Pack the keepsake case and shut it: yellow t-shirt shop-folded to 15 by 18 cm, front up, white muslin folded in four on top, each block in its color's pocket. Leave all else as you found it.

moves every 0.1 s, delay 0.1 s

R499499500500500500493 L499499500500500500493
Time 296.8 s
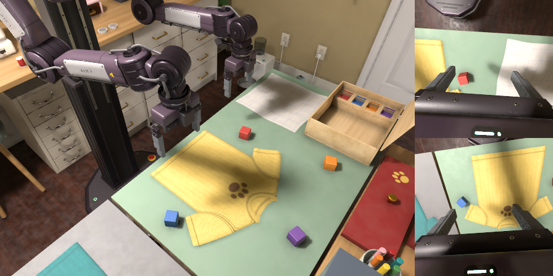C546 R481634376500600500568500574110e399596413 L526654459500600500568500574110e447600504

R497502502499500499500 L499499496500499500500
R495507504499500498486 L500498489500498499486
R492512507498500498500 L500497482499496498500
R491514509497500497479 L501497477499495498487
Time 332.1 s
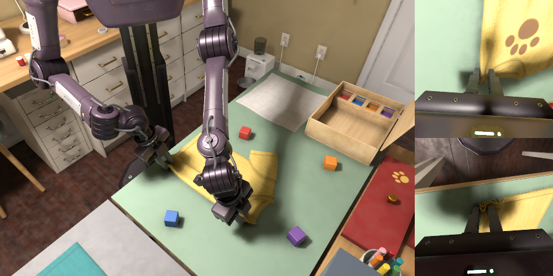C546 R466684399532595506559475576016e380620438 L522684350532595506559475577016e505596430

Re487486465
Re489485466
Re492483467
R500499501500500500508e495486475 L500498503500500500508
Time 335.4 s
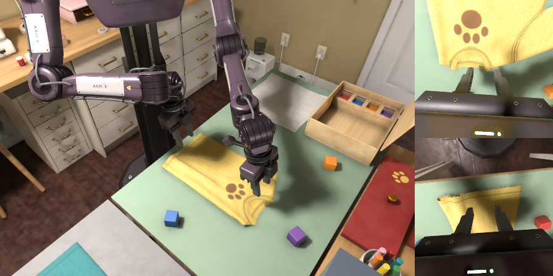C546 R481672416517598495564493576040e394613413 L537672367517598495564493576040e516616459

R511498515498500504500e534475471 L511498515498500503500
R509498512498501503500e530477479 L509498513498500503500
R506498510499501502500e523483486 L507498510
R503498507499500502500e516488492 L504498507499500501500
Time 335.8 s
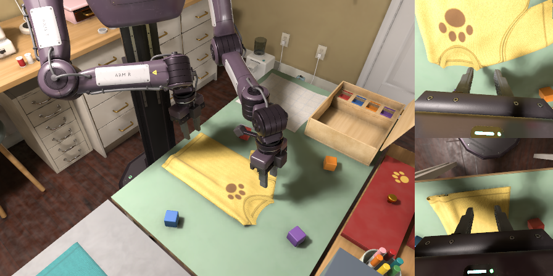C546 R486671421512599491565499576040e408603402 L542671373511599492565499576040e514619465

R501499504e509493496 L502499505
R500499502500500500500
hold
hold
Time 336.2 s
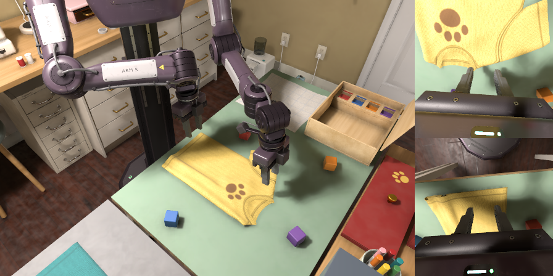C546 R487671422510599491565500576040e413600400 L543671375511599491565500576040e513619467

hold
hold
L498499499
hold
hold
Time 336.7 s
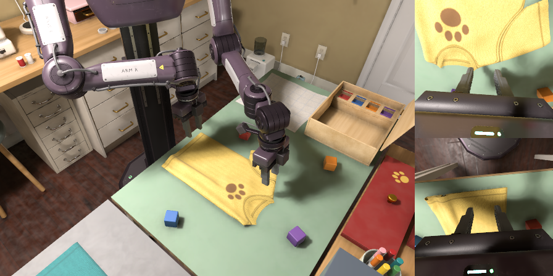C546 R487671423510599491565500576040e413600400 L543671374511599491565500576040e513619467

hold
R499503501 L499502502500500501500
R499507502501500501500e503496497 L499506503
R499510502e505494495 L499510503501500501500
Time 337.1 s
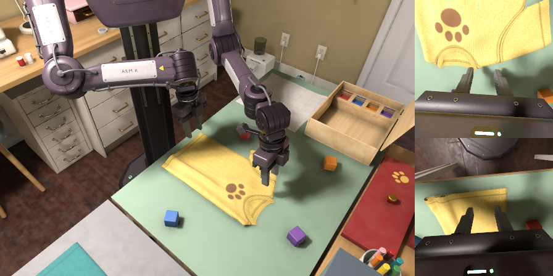C546 R487672423510599491565500576040e413600400 L543672374510599491565501576040e513619467

R500511501501500501500e504496497 L499512503501500501500
R500512502501500501500e503499501 L499512503501500501500
R500513503501500501500 L499513504501500501500
R500513503501499501500 L499512503501500501500
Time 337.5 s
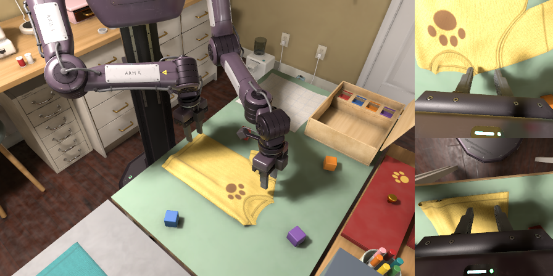C546 R488678423508599493565500576040e414599399 L543678375508599493565500576040e512619466

R499512502 L498512503501500501500
R499510501501500501500 L499510502
R499509501 L499508502
R500507501 L499506501
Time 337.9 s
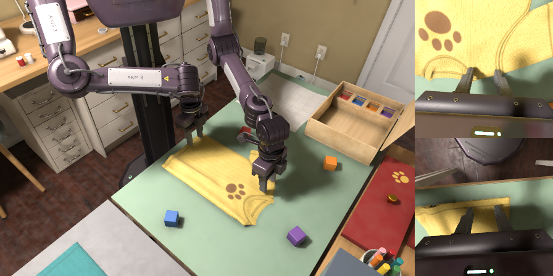C546 R488683424506600494565500576040e415600401 L543683376507600494565500576040e511619466

R499505501 L499505501
R499504501 L499504501
R499503501 L499503501
R499502501 L499502501
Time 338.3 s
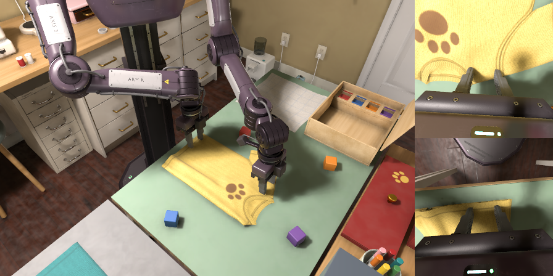C546 R488686424506600494565500576040e415601401 L543686376507600494565500576040e511619466

R499502501 L499501501
hold
hold
R498502499 L498501500
R497501498500500500490 L497501498500500501490
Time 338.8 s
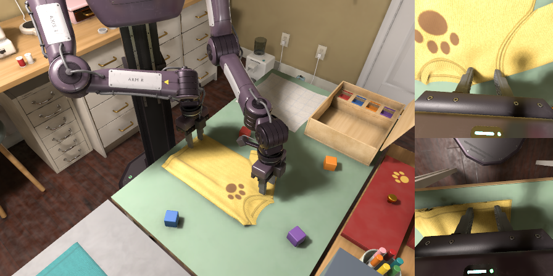C546 R488686424506600494565500576040e415601401 L543686376507600494565500576040e511619465

R496501497500500500490 L497501497500500501490
R495502496500500500490 L496501498500500500490
R495502496 L496501498
R496501497500500500490 L496501498500500500490
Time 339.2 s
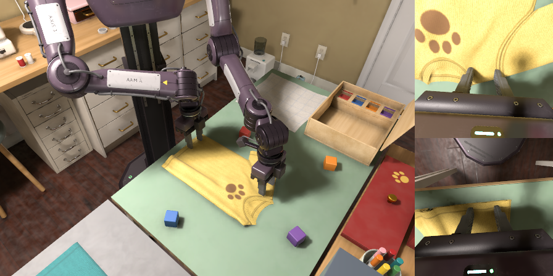C546 R487686423506600495565500576032e414600401 L542686375506600494565500576035e511618464

R496501497499500500490 L496501497500500500490
R496502496499500500490 L496501497500500500490
R495502496500501500490 L496501498500500500490
R495501496500501500490 L496501498
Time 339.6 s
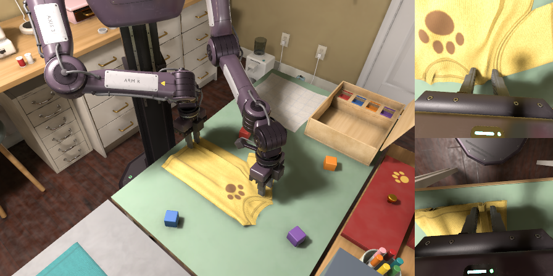C546 R486686422507600494565500576021e413600400 L541686374506600494565500576030e511618463

R496501497500500500490 L497501499500500500490
R497502498500500500490 L498501499500500500490
L498501500500500500490
R498501500499500500495 L499501501500500500497
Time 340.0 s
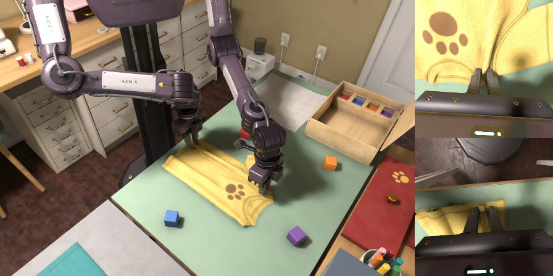C546 R485686421507600495565500576012e411600400 L540686373506600494565500576011e511618462

R499501500499500500495 L499501501500500500495
hold
hold
hold
hold
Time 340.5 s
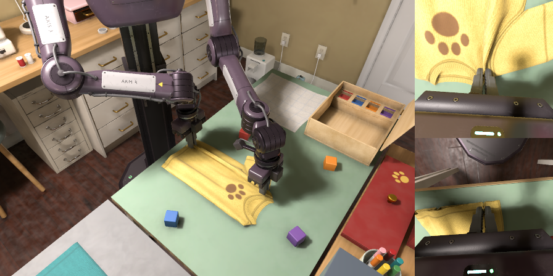C546 R485686421507600494565500576004e412600400 L540686373506600494565500576004e511618462

L499501501500499500490
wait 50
R498500500 L499499500
R497498498 L497497499500500499500
R496496497499500499500 L496494497499501499500
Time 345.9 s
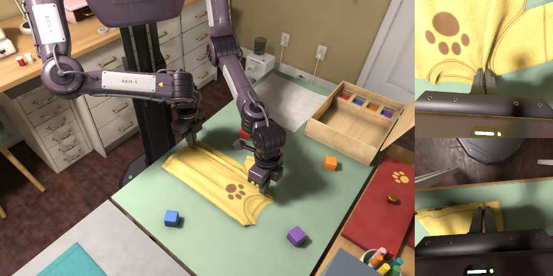C546 R485686421507600494565500576004e411600399 L540686373506600494565500576004e511618462

R496493496 L495491496499501499500
R495492496499501499500 L494489495499501499500
R495491495499501499500 L494489495499500498500
R495491495499501498500 L493489494499500498500
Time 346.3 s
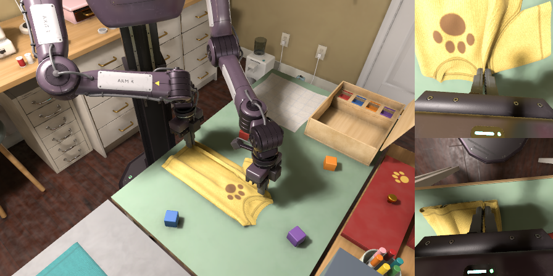C546 R483683419508599493566500575004e409600398 L538683371508599493566500575004e511618462

R494490494499501498500 L492487492498501499500
R493489493498501499500 L492485491498501499500
R493489492498501498500 L490485490498501498500
R492489492498501498500e490493492 L490484489498502498500
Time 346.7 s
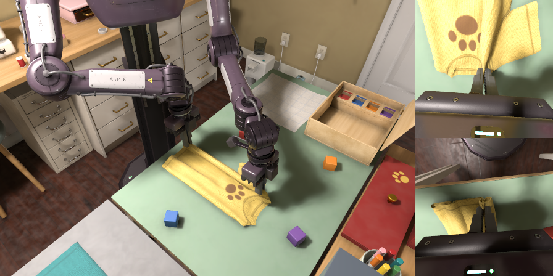C546 R481679416510599491567500574004e405598396 L535677367510599491566501575004e511617461

R491488492498502498500 L489483489498502498500
R492487492498502498500 L489483489498501498500
R492488492 L490483489498501498500
R493489492499501499500 L491484490499502498500
